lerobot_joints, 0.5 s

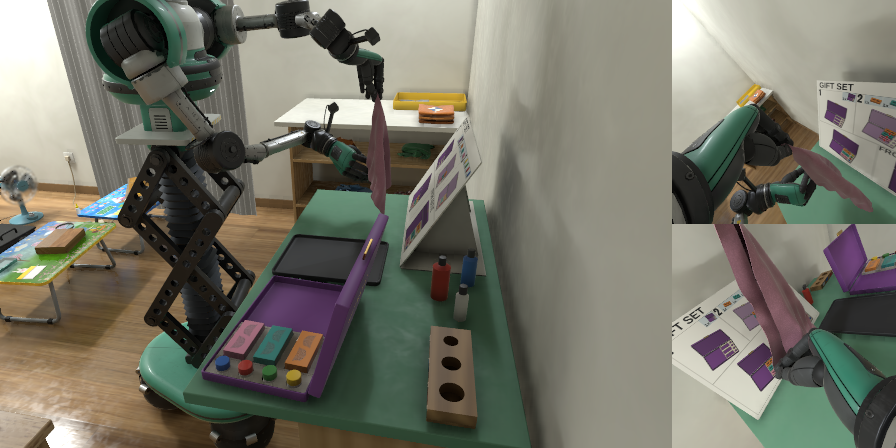R joints 25 -6 -58 72 -52 -88 163, 533 22 932, 89 12 -44, 14 -99 -1, 0, tips 13 42 126, 20 48 125, 4 47 126, -13 47 122, -28 49 110. L joints 97 -7 -94 68 51 -115 121, 528 -47 1144, 21 17 -96, -55 -79 -26, 0, tips 13 -41 125, 21 -50 126, 4 -50 126, -13 -47 122, -27 -49 110. Torso joints 368. Base. Camera 499 -1200 1358, -6 89 -45, 100 6 -2
{"right_j1.pos": 25.4, "right_j2.pos": -5.8, "right_j3.pos": -57.5, "right_j4.pos": 71.9, "right_j5.pos": -52.0, "right_j6.pos": -88.2, "right_j7.pos": 163.2, "right_grip.pos": 0, "right_thumb_x.pos": 13.4, "right_thumb_y.pos": 41.7, "right_thumb_z.pos": 125.7, "right_index_x.pos": 19.9, "right_index_y.pos": 48.5, "right_index_z.pos": 124.9, "right_middle_x.pos": 4.3, "right_middle_y.pos": 47.1, "right_middle_z.pos": 125.8, "right_ring_x.pos": -12.7, "right_ring_y.pos": 46.7, "right_ring_z.pos": 121.8, "right_little_x.pos": -27.5, "right_little_y.pos": 49.3, "right_little_z.pos": 109.5, "left_j1.pos": 96.8, "left_j2.pos": -7.2, "left_j3.pos": -94.5, "left_j4.pos": 67.9, "left_j5.pos": 51.4, "left_j6.pos": -115.3, "left_j7.pos": 120.9, "left_grip.pos": 0, "left_thumb_x.pos": 13.1, "left_thumb_y.pos": -41.0, "left_thumb_z.pos": 124.8, "left_index_x.pos": 20.7, "left_index_y.pos": -50.4, "left_index_z.pos": 125.6, "left_middle_x.pos": 4.0, "left_middle_y.pos": -50.1, "left_middle_z.pos": 125.7, "left_ring_x.pos": -12.5, "left_ring_y.pos": -46.8, "left_ring_z.pos": 121.8, "left_little_x.pos": -27.2, "left_little_y.pos": -49.0, "left_little_z.pos": 109.6, "t1.pos": 367.7, "forward.pos": 0.0, "left.pos": 0.0, "turn_left.pos": 0.0}

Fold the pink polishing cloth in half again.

{"right_j1.pos": 25.4, "right_j2.pos": -5.8, "right_j3.pos": -57.5, "right_j4.pos": 71.9, "right_j5.pos": -51.9, "right_j6.pos": -88.2, "right_j7.pos": 163.2, "right_grip.pos": 0, "right_thumb_x.pos": 16.7, "right_thumb_y.pos": 63.6, "right_thumb_z.pos": 117.8, "right_index_x.pos": 19.5, "right_index_y.pos": 37.2, "right_index_z.pos": 120.2, "right_middle_x.pos": 4.8, "right_middle_y.pos": 41.4, "right_middle_z.pos": 122.8, "right_ring_x.pos": -12.7, "right_ring_y.pos": 47.4, "right_ring_z.pos": 121.8, "right_little_x.pos": -27.7, "right_little_y.pos": 49.8, "right_little_z.pos": 109.5, "left_j1.pos": 96.8, "left_j2.pos": -7.2, "left_j3.pos": -94.4, "left_j4.pos": 67.9, "left_j5.pos": 51.4, "left_j6.pos": -115.3, "left_j7.pos": 120.9, "left_grip.pos": 0, "left_thumb_x.pos": 17.0, "left_thumb_y.pos": -59.8, "left_thumb_z.pos": 117.7, "left_index_x.pos": 19.7, "left_index_y.pos": -39.1, "left_index_z.pos": 121.5, "left_middle_x.pos": 4.9, "left_middle_y.pos": -44.3, "left_middle_z.pos": 122.9, "left_ring_x.pos": -12.5, "left_ring_y.pos": -46.4, "left_ring_z.pos": 121.8, "left_little_x.pos": -27.1, "left_little_y.pos": -49.0, "left_little_z.pos": 109.6, "t1.pos": 367.8, "forward.pos": 0.0, "left.pos": 0.0, "turn_left.pos": 0.0}
